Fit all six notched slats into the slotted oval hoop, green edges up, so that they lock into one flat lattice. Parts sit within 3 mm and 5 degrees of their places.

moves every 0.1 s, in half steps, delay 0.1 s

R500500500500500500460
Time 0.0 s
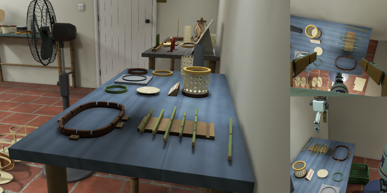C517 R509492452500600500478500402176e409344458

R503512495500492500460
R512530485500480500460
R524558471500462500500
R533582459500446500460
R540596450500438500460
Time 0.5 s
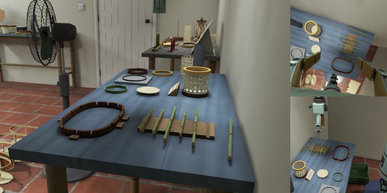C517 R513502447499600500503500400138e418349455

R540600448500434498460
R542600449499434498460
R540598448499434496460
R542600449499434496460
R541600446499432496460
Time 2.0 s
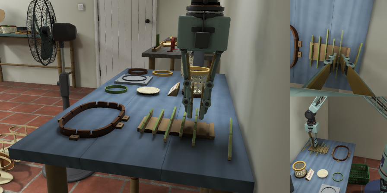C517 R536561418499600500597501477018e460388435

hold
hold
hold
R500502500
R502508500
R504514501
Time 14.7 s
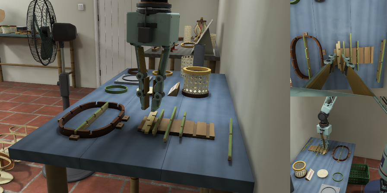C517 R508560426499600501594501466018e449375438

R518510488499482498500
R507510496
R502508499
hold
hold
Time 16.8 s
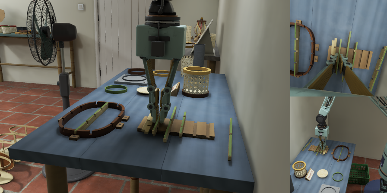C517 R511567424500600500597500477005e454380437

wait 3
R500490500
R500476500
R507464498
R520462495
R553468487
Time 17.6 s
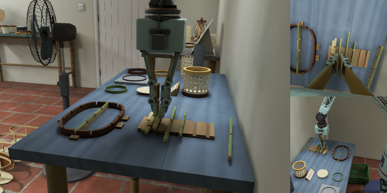C517 R512562423500600500597500477005e451378437

R584478480
R603498477
R599512478
R570526485
R539530492
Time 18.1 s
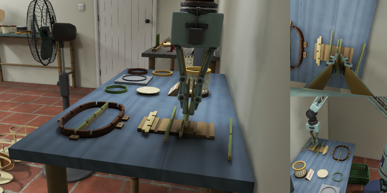C517 R533560419497600501597503477005e458385435

R515526498
R502520499
R498510500
R498506500
hold
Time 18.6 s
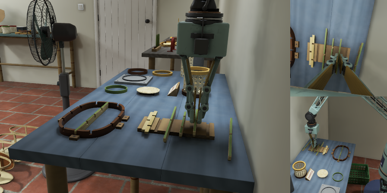C517 R536565418500600500597500477005e461390435

hold
R502502500
R502506500
R500512500
R500514500
hold
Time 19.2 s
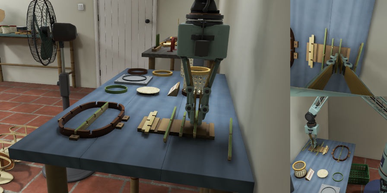C517 R536566418500600500597500477005e462391434

R500504500
hold
hold
R500500500500500500512
hold
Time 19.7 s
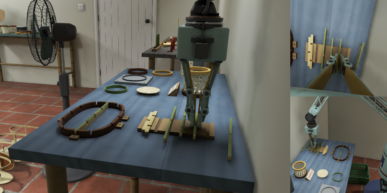C517 R536567418500600500597500477005e463392434

hold
hold
R500500500500500500517
R500492500
R498482500
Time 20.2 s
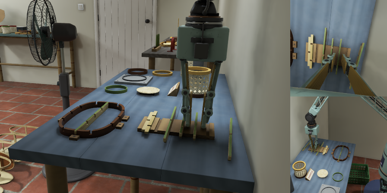C517 R536567418500600500597500477033e462392434

R488472499
R470468496
R444472492
R416480489500498500500
R400492487
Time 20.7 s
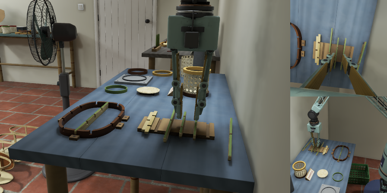C517 R528561417501600500597499477033e457385434

R392496485
R403502485501498504500
R418508489
R446512492
R472514495
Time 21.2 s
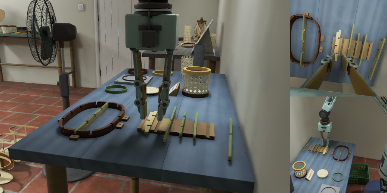C517 R504561414501600500598499479033e446375431

R492512498
R500512500
hold
hold
hold
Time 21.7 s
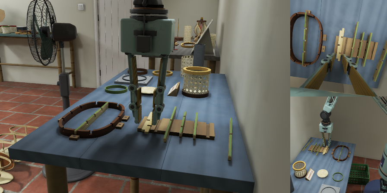C517 R503563413500600500598500479033e447376430

R500510502
R500520502
R500526502
R500522502
R500516500
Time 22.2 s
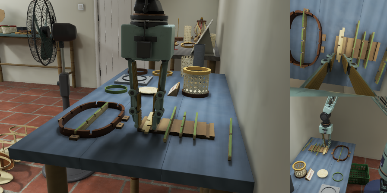C517 R502567414499600500598501479033e450379429

R500510500
hold
R500502500500498500490
R500502500500498500467
hold
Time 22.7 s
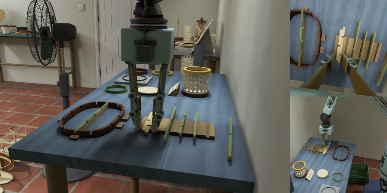C517 R503569414500600500598500480023e451379429

hold
hold
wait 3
R500476500
R500448502500502500500
R494418509500504500500
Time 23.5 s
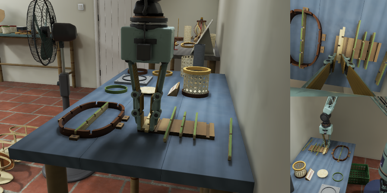C517 R502564414500600500598500479019e448376430

R482412522500510500500
R460432550500524500500
R437462577500536502500
R424490594501542502500
R418498601501544502500
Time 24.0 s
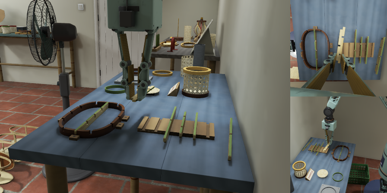C517 R493550425501600499592498461019e436364438

R418502601503546503500
R418500603503548503500
R413502606505550505500
R412500610505550503500
R412502610505550503500
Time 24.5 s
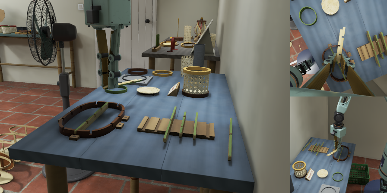C517 R472550452501600498567498426019e429356455

R413500606505548503500
R416502602505548503500
R416502600505546503500
R416502600503546503500
R422500596503544505500
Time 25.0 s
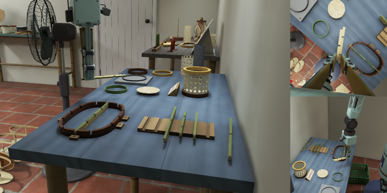C517 R451550479502600499532498405019e421351474

R443500568501536504500
R469502533497522503500
R484502513493514502500
R486504515493508502500
R487502517492508500500
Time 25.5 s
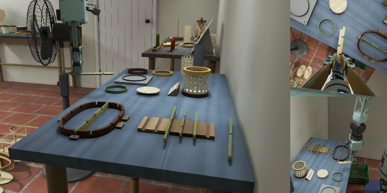C517 R440550491500600495510495401019e416350487

R487502517492508500500
R487502517492508500500
R491502512484504500500
R495500505473502499500
R500500502468500498500
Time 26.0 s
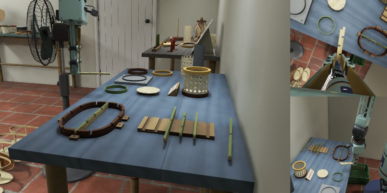C517 R437550495500599485505485401019e414351497

R500498498462500496500
R500500498455500497500
R502500500449500497500
R502500500443500498500
R500498498441498497500
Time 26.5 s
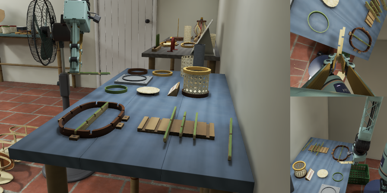C517 R437550495501587450503450413019e416359519

R500498498441498497500
R499498498443498496500
R498500500445498496500
R498500500445498496500
R499500498445500498500
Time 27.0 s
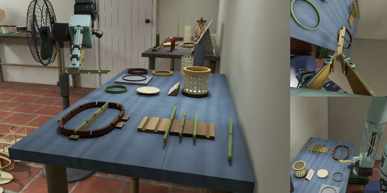C517 R437549495503554416502416446019e422383551

R499500498447500499500
R499500498447500499500
R499512498451498498500
R499528498455498499500
R499552498465498499500
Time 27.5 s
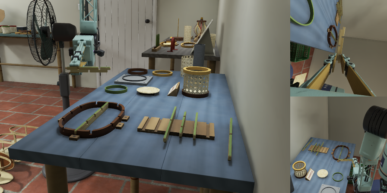C517 R438550494504514401500401486019e431417573

R499584498479500501500
R499600498492500500500
R499588498
R500558500
R500528500
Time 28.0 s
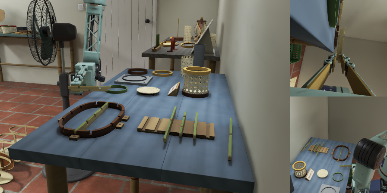C517 R437571494504498400500400502019e439455584

R500508500
hold
hold
hold
R500502500
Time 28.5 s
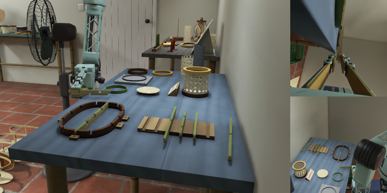C517 R437572494504500400500400500019e438454584

R500506500
R500510500
R500512500
R500512500
R500512500
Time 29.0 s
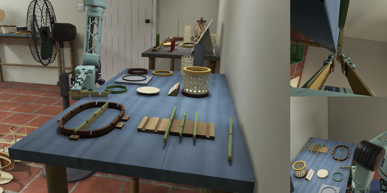C517 R437574494504500400500400500019e439456584

hold
hold
R500500500
hold
R500500500500500500500
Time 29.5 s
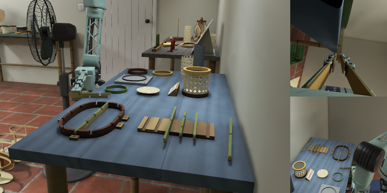C517 R437575494504500400500400500019e439457584

hold
hold
hold
R500500500500500500513
hold
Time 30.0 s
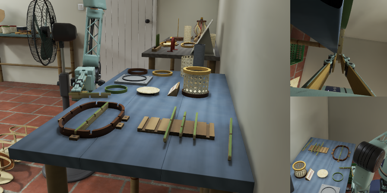C517 R437575494504500400500400500019e439457584

hold
hold
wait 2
R499498512
R498490524
R499458529
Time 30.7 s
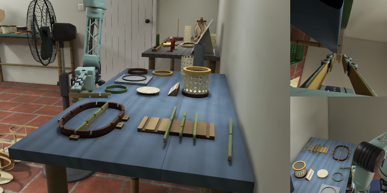C517 R437575495504500400500400500032e438457584

R500422523
R501396513502500500500
R501394504504500501500
R505418495516500500500
R508452492529502501500
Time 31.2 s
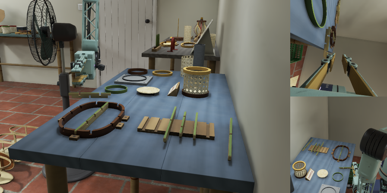C517 R437556500505502400500400498032e432436582

R513478489541502502500
R515496489547502502500
R516504487551500503500
R516506487553500503500
R516506487555500502500
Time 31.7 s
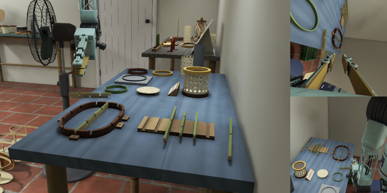C517 R440550497504536407502407464032e427402565

R518504488557502502500
R518506488559502503500
R518506488559500503500
R518504488561500503500
R517504490557500502500
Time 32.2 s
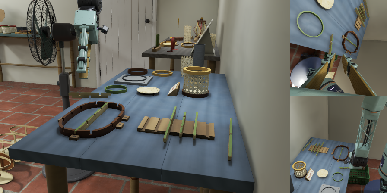C517 R445552494503576435503435424032e424372534

R515504489553500501500
R513504491547500502500
R510502492539500502500
R508502494532502502500
R507504496531500502500
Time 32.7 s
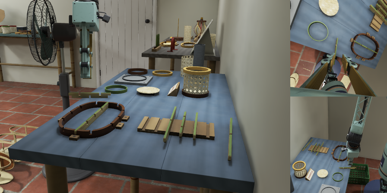C517 R448553491501596472504472404032e422357503

R508502494528500503500
R505502495522500502500
R505502497516500500500
R503502497512500501500
R503502497512500501500
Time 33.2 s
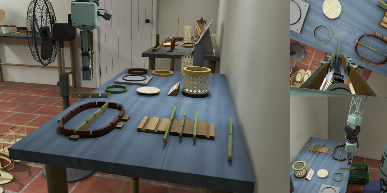C517 R450553490500600494504494400032e423354487

R504502499510500501500
R502500499506500500500
R502500500
hold
hold
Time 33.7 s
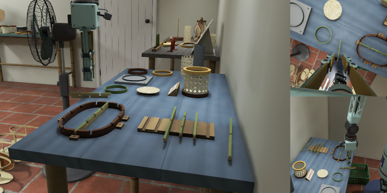C517 R450554490500600500504500400032e424354484

hold
R510500501500500500486
R522506502
R529534501
R525562500
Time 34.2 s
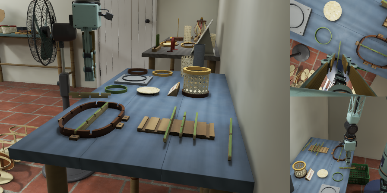C517 R453554490500600500504500400032e425355484

R516558500
R506528501
R498504500
hold
hold
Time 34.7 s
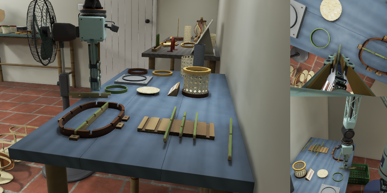C517 R456564490499600500504500400018e436363485

hold
R500510500
R498518500
R498524500
R500522500
